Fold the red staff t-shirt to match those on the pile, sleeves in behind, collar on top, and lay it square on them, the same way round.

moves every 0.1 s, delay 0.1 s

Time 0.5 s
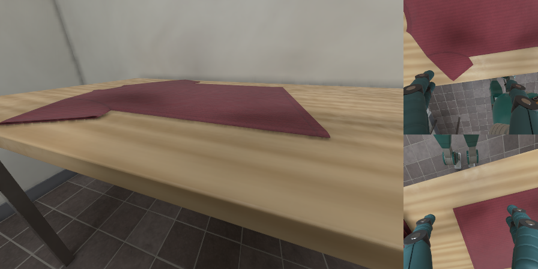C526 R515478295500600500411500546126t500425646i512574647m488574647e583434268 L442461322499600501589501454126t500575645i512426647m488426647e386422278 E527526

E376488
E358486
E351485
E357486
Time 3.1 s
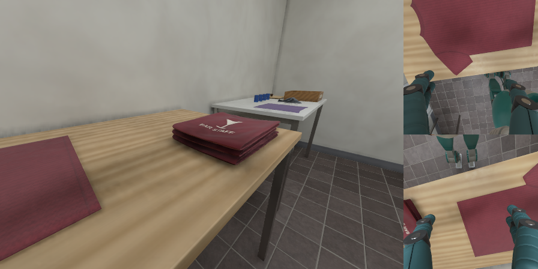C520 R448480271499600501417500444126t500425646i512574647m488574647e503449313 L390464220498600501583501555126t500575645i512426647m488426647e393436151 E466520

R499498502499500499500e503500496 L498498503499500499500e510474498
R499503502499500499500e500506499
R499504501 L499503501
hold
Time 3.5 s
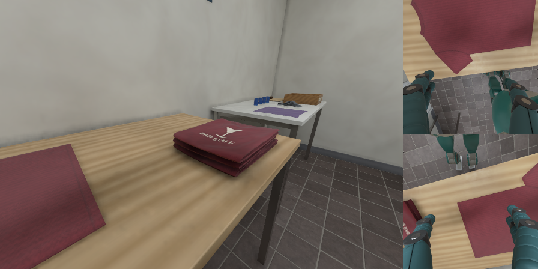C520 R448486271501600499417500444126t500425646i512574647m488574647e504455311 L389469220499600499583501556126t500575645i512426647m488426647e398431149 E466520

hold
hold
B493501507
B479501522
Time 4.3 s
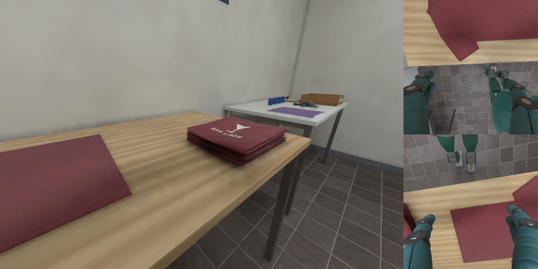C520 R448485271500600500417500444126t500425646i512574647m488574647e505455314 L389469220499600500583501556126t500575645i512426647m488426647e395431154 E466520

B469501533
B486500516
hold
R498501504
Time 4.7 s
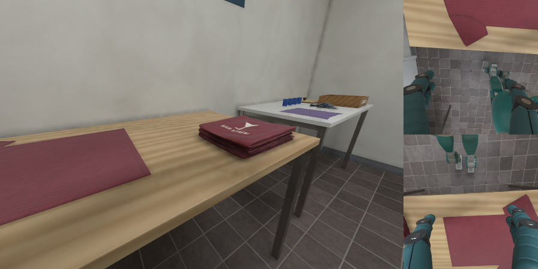C520 R448485271500600500417500444126t500425646i512574647m488574647e504455312 L389468220499600501583501556126t500575645i512426647m488426647e397432149 E466520

hold
hold
hold
hold
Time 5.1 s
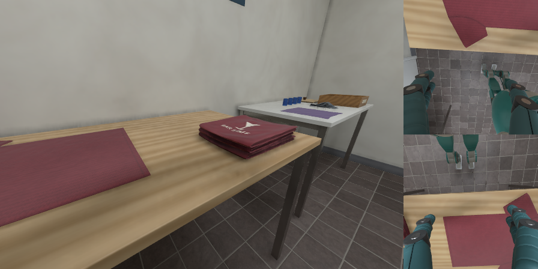C520 R448485271500600500417500444126t500425646i512574647m488574647e504455311 L389468220499600500583501556126t500575645i512426647m488426647e397431149 E466520

hold
hold
hold
E501500
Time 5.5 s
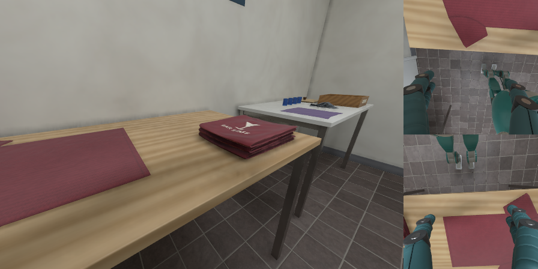C520 R448486271500600500417500444126t500425646i512574647m488574647e504455311 L389469220499600500583501556126t500575645i512426647m488426647e397431149 E466520

R500500500 L500500500 E514502
E541505
E575510
E607515
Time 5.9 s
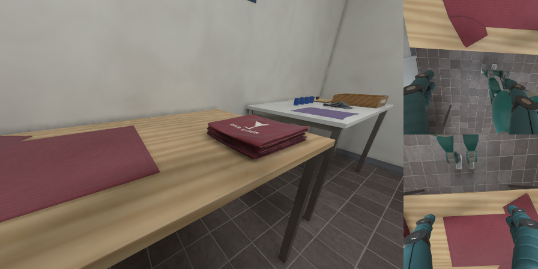C521 R452485275500600500412500452126t500425646i512574647m488574647e512455310 L389468230499600500588501548126t500575645i512426647m488426647e391431158 E471521

E630519
E641520
E639520
E623517
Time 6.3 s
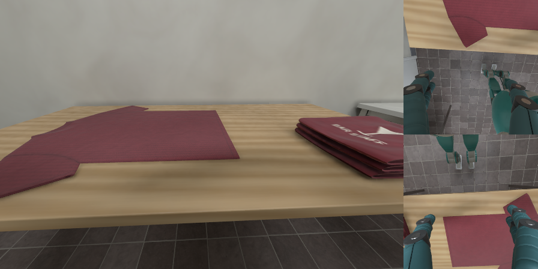C525 R484484292500600500400500504126t500425646i512574647m488574647e553453291 L407466286499600500600501496126t500575645i512426647m488426647e371429224 E502525

E595513
E559508
hold
hold
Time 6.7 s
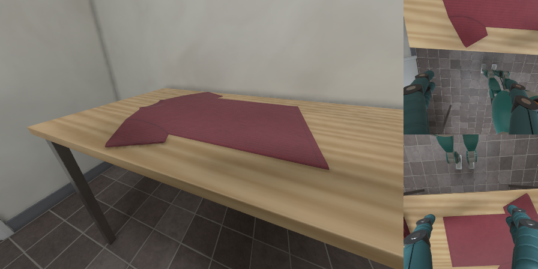C528 R510482293500600500409500542126t500425646i512574647m488574647e574452265 L436465316500600501591501458126t500575645i512426647m488426647e380428273 E524528

hold
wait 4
L500501501
L499502502500499500500
L497505505500498499500e497504501
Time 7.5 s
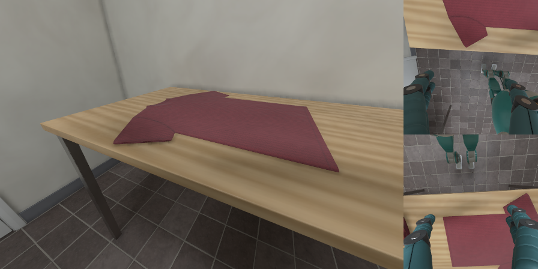C529 R512482292500600500410500544126t500425646i512574647m488574647e575452264 L439465318500600501590501456126t500575645i512426647m488426647e381428276 E526529

L495508507500498498500e496507501
L494511510500497498500e495509502
L493515512500497498500e494511504
L493517514500496498500e494512505
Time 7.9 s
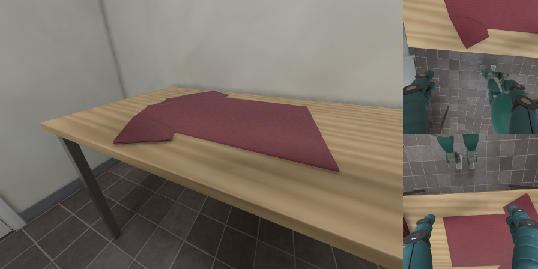C529 R512482293500600500410500544126t500425646i512574647m488574647e575451264 L436469322502600501591498459126t500575645i512426647m488426647e379432277 E526529

L493521515500496498500e494514505
L495525516500496498500e495516507
L496526516500497498500e495516508
L498529516500498498500e496517510
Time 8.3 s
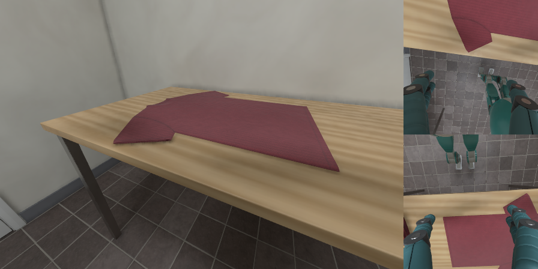C529 R512482293500600500410500544126t500425646i512574647m488574647e575451264 L434477327505600500593495464126t500575645i512426647m488426647e377436279 E526529

L501530515499499498500
L503533515
L505533514e503516514
L508532513500501501500e504513514
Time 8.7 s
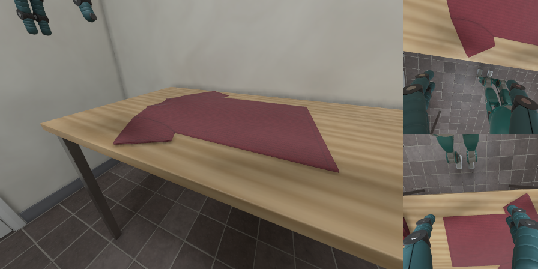C529 R512482292500600500410500544126t500425646i512574647m488574647e575452263 L434490334508600499594492466126t500575645i512426647m488426647e376444284 E526529

L510530511500502501500e506512515
L510529509500502502500e507511515
L510529508500503502500e508508514
L511525507501504502500e509505513
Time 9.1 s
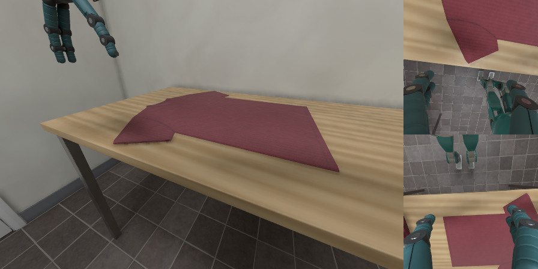C529 R512482292500600500410500544126t500425646i512574647m488574647e575451264 L438505339506600498593494464126t500575645i512426647m488426647e380451292 E526529

L511522505501504503500e509504512
L510519504501503503500e508505511
L508515504501503502500e509503510
L506513503501503502500e506502507
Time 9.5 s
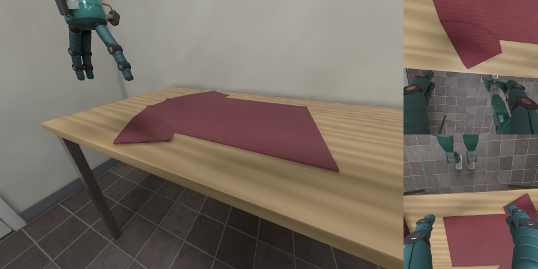C529 R512482292500600500410500544126t500425646i512574647m488574647e575452264 L442513341503600499591497459126t500575645i512426647m488426647e383452296 E526529

L505510503501502502500e505500505
L503506502501501501500
L502503501500501501500
hold
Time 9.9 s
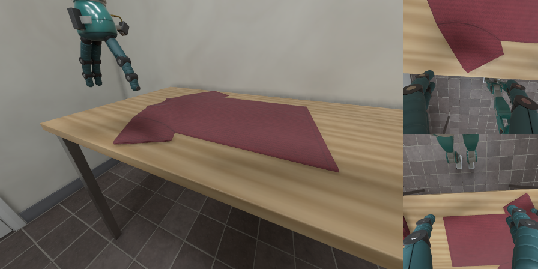C529 R512482292500600500410500544126t500425646i512574647m488574647e575451263 L444518343500600500590500456126t500575645i512426647m488426647e385452299 E526529

L500500500
hold
hold
R503501501t500501500 L500501500t500499500i500501500m500501500
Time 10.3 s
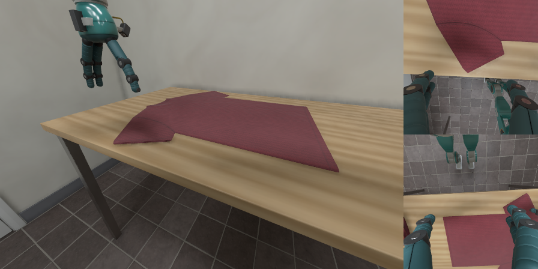C529 R512482292500600500410500544126t500425646i512574647m488574647e575452264 L444518343500600500590500456126t500575645i512426647m488426647e385453299 E526529

R507502503t500506503i500495502m500495502e507495496 Lt500493503i500505502m500505502
R512504505t500503500i500497500m500497500e512491493 L501503500t500497500i500503500m500503500
R515504506t500504500i500496500m500496500e513489492 L501503500t500495501i500504501m500504501
R519507507t500501498i500498499m500498499e515491491 L500505500t500486503i500511503m500511503
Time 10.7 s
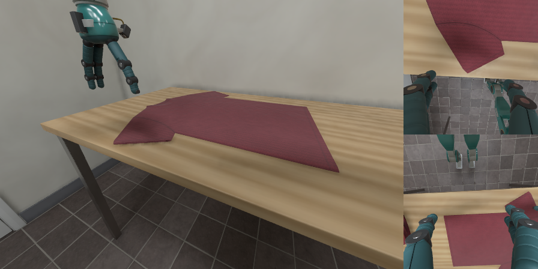C529 R515483294500600500410500544124t500429647i512570648m488570648e577450262 L445519343500600500590500456124t500571647i512430647m488430647e385453299 E526529

R522508508t500502499i500497499m500497499e517490489 L500505500t500498499i500503499m500503499
R525510510t500503499i500496499m500496499e518489487 L501506500t500500499
R527512511t500504500i500496500m500496500e517495489 L501508500t500503497i500502498m500502498
R529513512t500504500i500495500m500495500e517504491 L500508501t500500499i500502499m500502499
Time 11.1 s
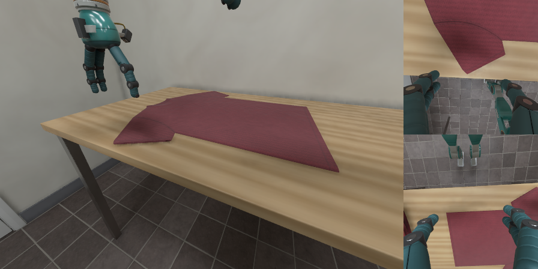C529 R527488298500600500410500544116t500433645i512565647m488565647e586445256 L445522343500600500590500455115t500567646i512435647m488435647e386454300 E526529

R530516511t500505500i500495500m500495500e517511493 L500509501t500494499i500504499m500504499
R529517511t500503500i500495500m500495500e516511493 L501508501t500496500i500504500m500504500
R527519511t500506500i500495500m500495500 L501509500500500499500t500496500i500504500m500504500
R526519511t500502500i500495500m500495500 L501508500t500498500i500505500m500505500
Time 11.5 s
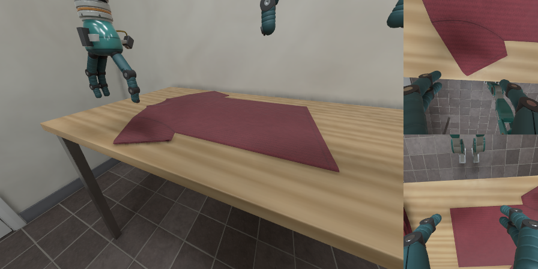C529 R538494302499600500410500544106t500437646i512560647m488560647e591448254 L445525343500600500590500456106t500562646i512439647m488439647e386455300 E526529

R525519510t500506500i500495500m500495500 L500508500t500494500i500505500m500505500
R524520510t500503500i500495500m500495500 L501508500t500492500i500505500m500505500
R522521509t500506500i500495500m500495500 L501508500t500494500i500505500m500505500
R521522508t500507500i500495500m500495500 L501509500t500494500i500505500m500505500
